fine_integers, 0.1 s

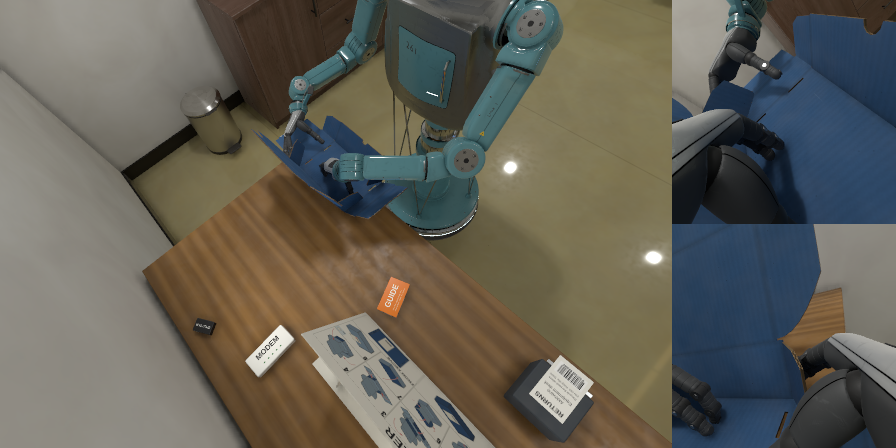R 476 -190 40, 8 86 -50, 100 -8 3, 96, tips 15 -12 123, 17 110 122, 4 106 125. L 480 -27 15, 1 -3 -100, 1 100 -3, 96, tips 15 13 123, 22 -106 124, 4 -104 125. Base. Camera 821 547 960, -21 -43 -88, -74 66 -14
47562,-19015,3991,-16499,-15594,-9819,9600,1514,-1175,12313,1745,10984,12227,413,10598,12497,48003,-2745,1520,120,31330,-400,9600,1523,1315,12263,2162,-10584,12405,425,-10445,12491,0,0,0

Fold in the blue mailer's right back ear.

47393,-15338,3863,-14908,-16059,-9117,9600,1553,-1185,12328,2007,10258,12532,404,10581,12575,47928,-2570,797,116,31400,-37,9600,1559,1217,12285,2156,-10603,12398,336,-10732,12585,-11,4,3
